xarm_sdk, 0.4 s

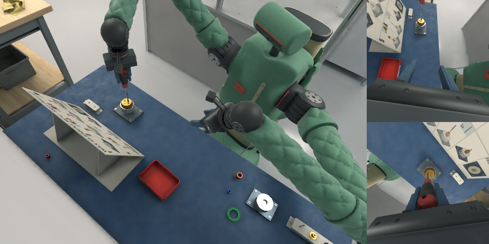R 628 -318 234, 0 0 -100, 93 -37 0, 33. L 548 31 270, 0 -67 -75, -100 0 0, 58. Base. Camera 936 282 900, -43 -36 -82, -73 68 8
right.set_servo_cartesian([627.8, -318.4, 233.7, -179.8, 0.1, 68.5])
right.set_gripper_position(254)
left.set_servo_cartesian([547.5, 30.8, 270.2, 180.0, -41.7, -89.8])
left.set_gripper_position(444)
base.move(0.0, 0.0, 0.0)

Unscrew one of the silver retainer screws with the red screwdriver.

right.set_servo_cartesian([628.0, -318.2, 227.4, -179.8, 0.1, 65.8])
right.set_gripper_position(0)
left.set_servo_cartesian([547.9, 30.8, 270.0, 180.0, -41.7, -89.8])
